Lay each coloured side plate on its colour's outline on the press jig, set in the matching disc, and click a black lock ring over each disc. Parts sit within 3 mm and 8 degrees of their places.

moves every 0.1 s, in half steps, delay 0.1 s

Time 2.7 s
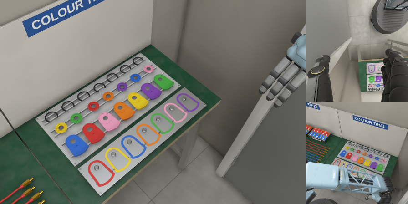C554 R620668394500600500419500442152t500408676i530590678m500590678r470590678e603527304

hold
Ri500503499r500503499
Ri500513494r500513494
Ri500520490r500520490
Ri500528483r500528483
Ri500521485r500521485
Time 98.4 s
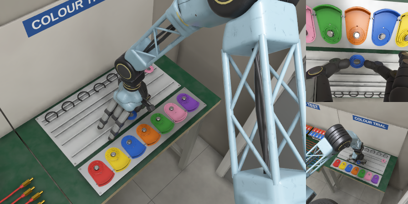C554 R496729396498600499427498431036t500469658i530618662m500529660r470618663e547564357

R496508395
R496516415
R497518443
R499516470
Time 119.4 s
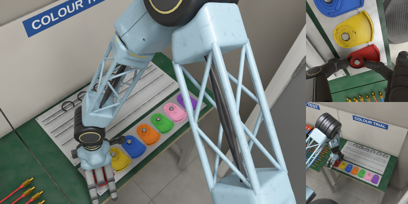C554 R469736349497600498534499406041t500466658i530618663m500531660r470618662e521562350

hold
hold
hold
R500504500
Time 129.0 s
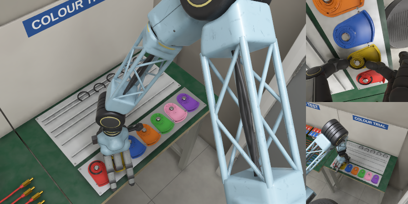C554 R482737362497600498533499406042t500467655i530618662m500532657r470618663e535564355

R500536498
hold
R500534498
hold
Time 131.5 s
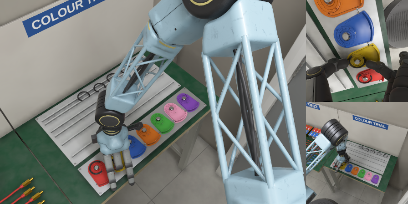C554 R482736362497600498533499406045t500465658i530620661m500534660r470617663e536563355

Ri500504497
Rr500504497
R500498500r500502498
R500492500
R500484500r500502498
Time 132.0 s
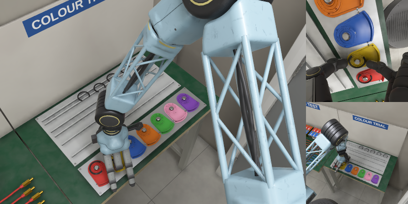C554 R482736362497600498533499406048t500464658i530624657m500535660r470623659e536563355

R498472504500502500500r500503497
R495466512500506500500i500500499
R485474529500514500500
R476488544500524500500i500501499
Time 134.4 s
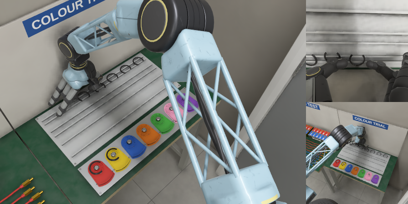C554 R448734425496600502425498434048t500464658i530625657m500535660r470622659e519592364

R498500500
hold
hold
R498502500
R498506500
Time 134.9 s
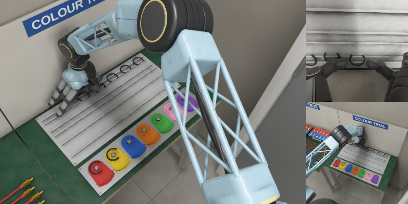C554 R448734425496600503425498434048t500464658i530625657m500535660r470622659e519592364

R498512500
R500514500t500501500m500498500r500502498
R500510500t500504500m500495500
R500506500
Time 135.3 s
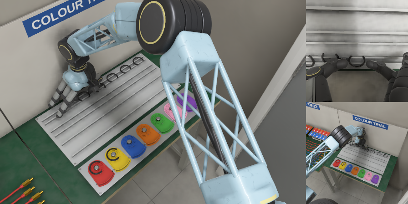C554 R447736425496600502425498434047t500464658i530625657m500535660r470622659e518594365

Rm500495500r500503497
Rt500504500m500495500
Rt500502499i500499501m500497499r500503497
Rt500504499i500493506m500496498r500500499
R500502500r500498502
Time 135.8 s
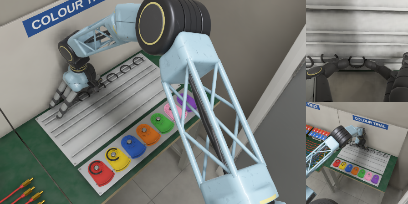C554 R447737425495600503425498434041t500466658i530625657m500531661r470620661e518594365

R500496500t500503499i500492506r500498502
R500488500t500502499i500493506m500497499
R502474498i500494504
R504460496500496500500i500497502r500501499
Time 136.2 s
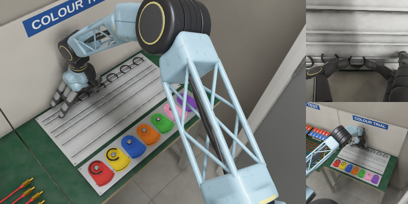C554 R447736425496600503425498434041t500467658i530616664m500531660r470617664e518594364

R513460485500490500500i500501499m500498499r500502498
R527476470500480500500
R542490458500472500500i500503498r500500499
R553498449500464500500i500502498r500499501
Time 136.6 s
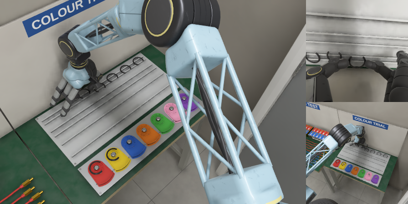C554 R450729422495600503430499429041t500467658i530615665m500531660r470618663e522586363

R556498443500462500500i500502498
R556500441500460500500
R556500441498460498500i500502499r500500499
R558500441498460498500
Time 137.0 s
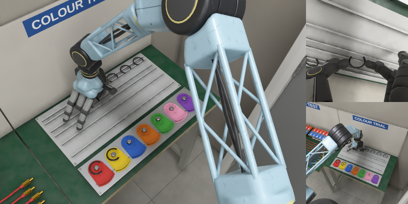C554 R461729411494600502451499413041t500467658i530617663m500531660r470618663e531578362

R558500441498462498500t500501500r500501499
R556498441500462500500
R556500441500460500500
R558500441498460498500i500500499
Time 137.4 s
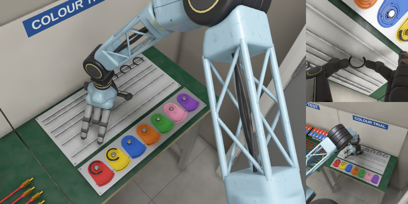C554 R472729399495600501477500403041t500467658i530618663m500531660r470618662e540571360

R556500441498460498500e547482494
R556500443498462498500
R556502443498462500500
R556504443500462500500
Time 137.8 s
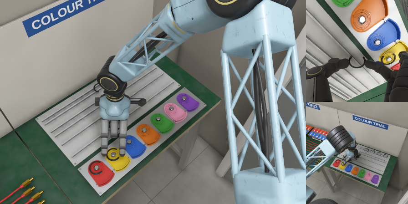C554 R484729387496600499505500400041t500467658i530618662m500531660r470618662e548566358

R551508449500466498500
R540514458500472498500
R527520470498480498500
R515516485498490500500
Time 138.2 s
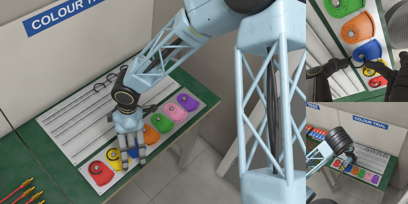C554 R494731377497600499529500404041t500467658i530618662m500531660r470618662e553563356

R507508495
hold
hold
hold
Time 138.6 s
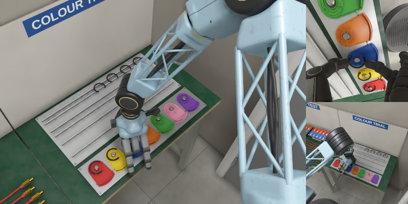C554 R496733375497600498533499406041t500467658i530618662m500531660r470618662e554564357

R498504500
R498508500
R498512500
R500514502
R500516500
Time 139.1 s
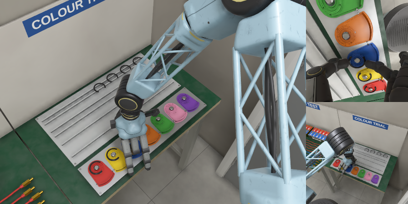C554 R495734374497600498533499406041t500467658i530618662m500531660r470618662e553565358

R500518500
R498520500
R500526500
R500532498
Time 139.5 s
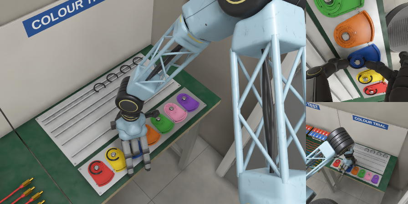C554 R495736375497600498533499406042t500467657i530618662m500532658r470618662e552566359

R500534498
R500536498
R500536498
R500536498
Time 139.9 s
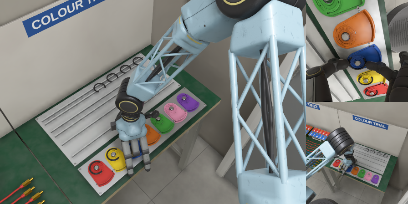C554 R495737375496600498533500406043t500467655i530618662m500533655r470618662e551567359

hold
hold
R500524498
R500514498
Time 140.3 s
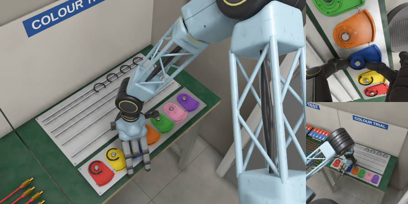C554 R495737375497600498533499406043t500467655i530618662m500533654r470618662e551568359

R500502498
R500492498
R500490500
R500492500
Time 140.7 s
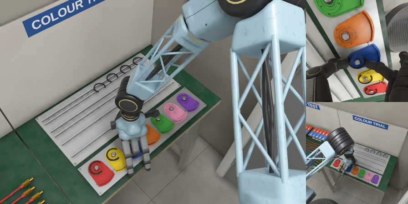C554 R495736375497600498533499406042t500467658i530618662m500531659r470618662e552566358

R498494500
hold
hold
hold
R500496500
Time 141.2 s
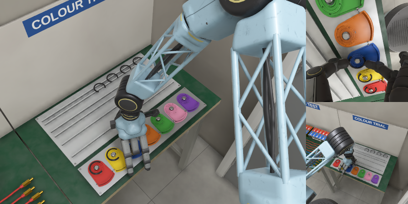C554 R495735375497600498533499406041t500467658i530618662m500531660r470618662e552565358

R500492500
R500490500
R500492500
R502494500
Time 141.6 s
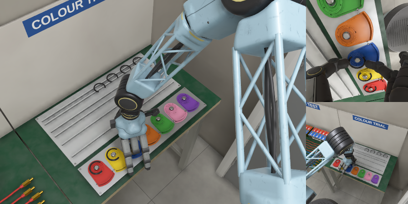C554 R495734375497600498533499406041t500467658i530618662m500531660r470618662e553564357

hold
hold
hold
R500506498
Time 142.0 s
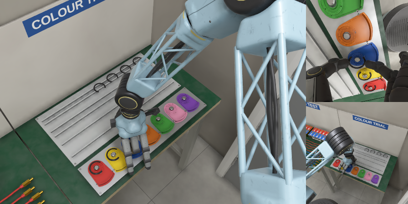C554 R495733375497600498533499406041t500467658i530618662m500531660r470618662e553564357

R500510498
R500514498
R500514500
R500516500
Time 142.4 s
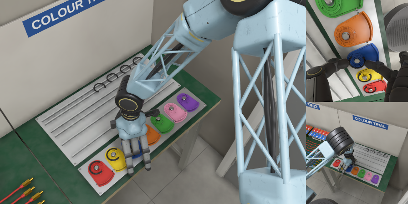C554 R495735374497600498533499406041t500467658i530618662m500531660r470618662e552565358

R500516500
R500520500
R500526500
R500532500
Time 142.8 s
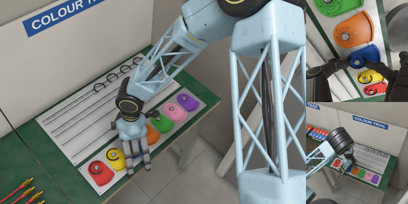C554 R495736375497600498533499406042t500467657i530618662m500532658r470618662e551566358

R500534498
R500534498
R500536498
hold
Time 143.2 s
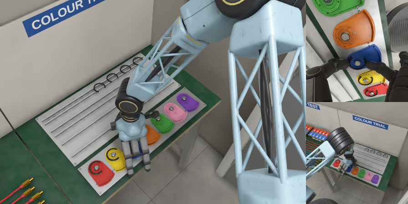C554 R495737375497600498533499406043t500467655i530618662m500533656r470618662e551567359

hold
R500524498
R500512498
R500502498
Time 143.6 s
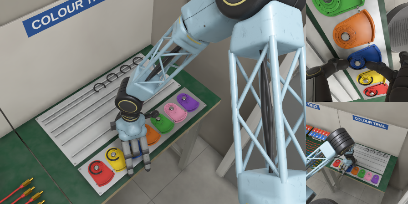C554 R495737375497600497533499406043t500467655i530618662m500533656r470618662e551568359

R500492498
R500490498
R500490498
R500492500r500501500
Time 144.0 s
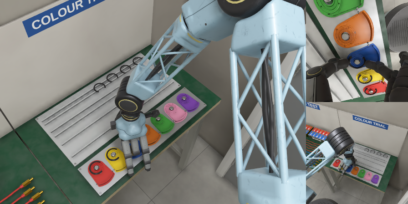C554 R495736374497600498533499406041t500467658i530618662m500531660r470618662e552566358

hold
hold
Rr500500499
Rr500501499
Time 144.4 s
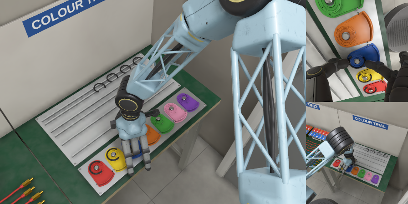C554 R495735375497600498533499406041t500467658i530618662m500531660r470619662e552565358

R500502500r500500499
R500506500
R500506500t500501500m500499500
Rt500501500m500499500
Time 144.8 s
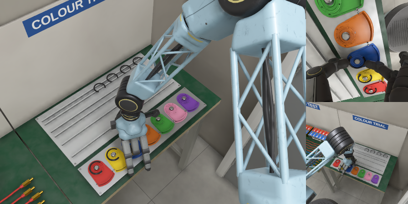C554 R495735375497600498533499406041t500467658i530618662m500531660r470618662e552565358

Rt500499500m500501500
hold
Rt500498500m500502500
Rt500496500i500503498m500503500r500503498
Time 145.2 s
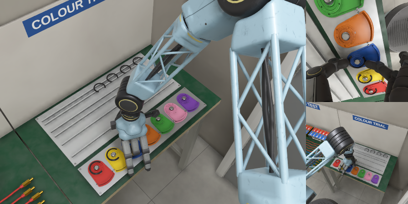C554 R495736375497600498533499406043t500466658i530618662m500532660r470619661e552565358

Rt500497500i500505497
Ri500505496r500504497
R500496498r500503498
R500488498r500503498
R498478502
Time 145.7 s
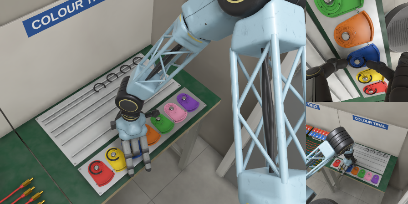C554 R495735374497600498533499406048t500463658i530621660m500535660r470623658e552565358

R495468508500502500500i500503498
R490470519500510500500
R483482535500520500500i500505496e510504503
R471494551500528500500i500504496e501520512
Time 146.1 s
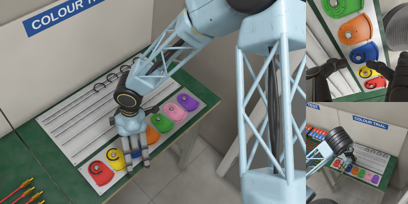C554 R495730376497600498531499405048t500463658i530621661m500535660r470625657e554562356

R466500565498534500500e490526517
R461500571500536500500i500503498e480526516
R461500573500538502500i500503497e479526514
R461502571500538502500e477528514
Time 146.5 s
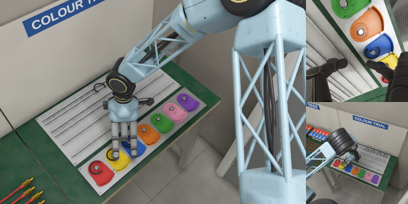C554 R488729388497600498509499400048t500463658i530622660m500535660r470625657e552567359

R461500573502538500500e473528513
R461500573502538500500e471528513
R461500573502538500500
R461500573502538502500
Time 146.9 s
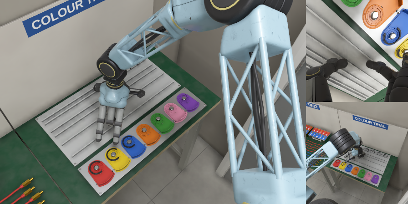C554 R480729403496600499482498402048t500463658i530625657m500535660r470625657e547573362

R459500572502538502500
R461498571500538500500
R461500571500538500500
R461502573502538502500
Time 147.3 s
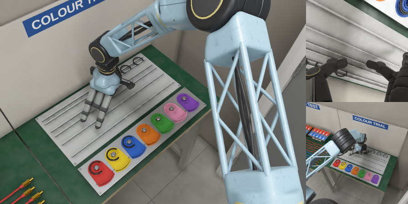C554 R472729417495600500456498410048t500463658i530625657m500535660r470625657e541580365

R463506571502538502500
R466512563502534500500
R473522552502526500500
R479524534502518500500
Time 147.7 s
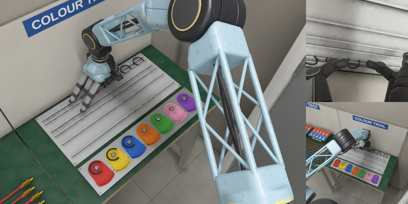C554 R465730432495600501434498425048t500463658i530625657m500535660r470625657e533589367

R490518519502510500500
R495508506
R500502502
R502500500
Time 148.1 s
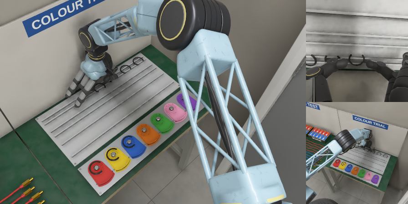C554 R462734436495600502428498431048t500463658i530625657m500535660r470625657e529595368

hold
hold
R500502500
R500508500
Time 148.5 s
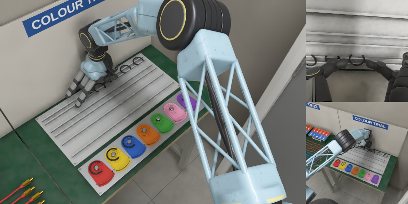C554 R462734436495600503428498431048t500463658i530625657m500535660r470625657e529595368

R500512500
R500514500t500501500m500498500
R500510500t500505500m500495500
R500508500t500505499
